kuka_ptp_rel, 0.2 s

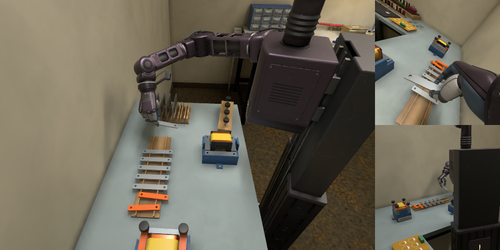R joints 78 24 -88 86 117 -67 -49, 425 43 153, -21 -3 -98, -30 95 4, 8, tips 13 25 104, 13 52 105, 6 38 52, -9 35 47, -18 35 43. Torso joints 745. Base. Camera 121 571 662, 25 -71 -66, -94 -34 1

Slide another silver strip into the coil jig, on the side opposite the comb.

PTP_REL {A1 -0.68, A2 1.18, A3 -2.45, A4 8.14, A5 -0.98, A6 3.29, A7 6.91}
GRIP(0.0)
